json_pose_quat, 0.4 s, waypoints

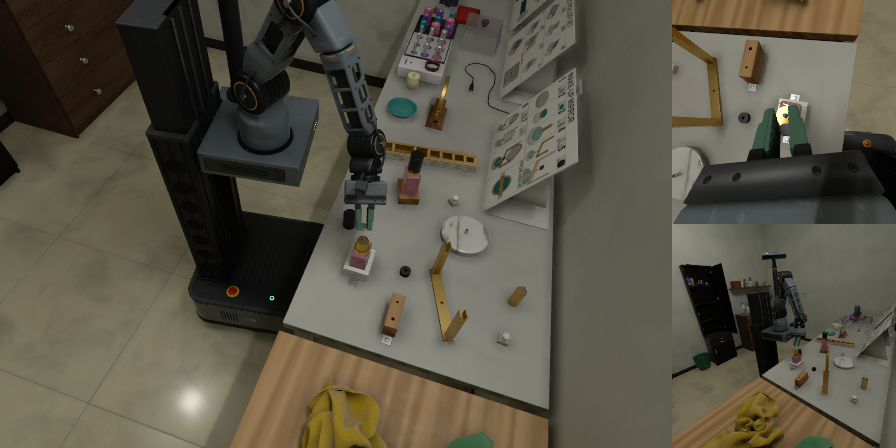R 374 -278 943, 12 -69 -71, -99 -16 -1, 14. Base. Camera 366 -922 1777, -6 60 -80, 99 16 5
{"arm": {"position": [0.374, -0.278, 0.943], "rotation": [0.241, 0.705, -0.600, 0.293], "gripper": 0.014}, "base": [0.000, 0.000, 0.000]}

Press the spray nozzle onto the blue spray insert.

{"arm": {"position": [0.375, -0.282, 0.942], "rotation": [0.242, 0.705, -0.599, 0.292], "gripper": 0.000}}
